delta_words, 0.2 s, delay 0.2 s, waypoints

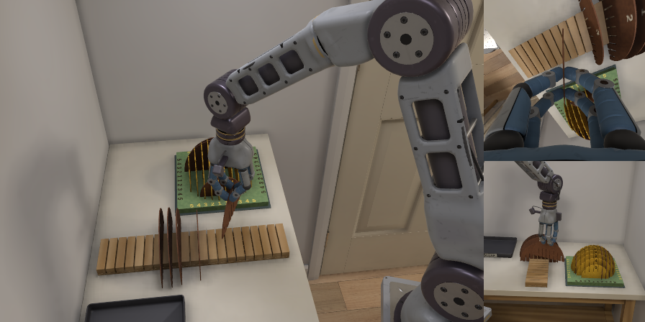R -21 708 751, 0 100 0, -96 0 27, 0, tips 18 -7 146, 18 6 146, -18 6 146, -18 -7 146. Base. Camera 854, 0 64 77, 100 0 0

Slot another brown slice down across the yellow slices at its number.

R left 4 up 26 away 36 tipaway 1 cw 18t500510495i500485492m500484492r500516492 B500500500
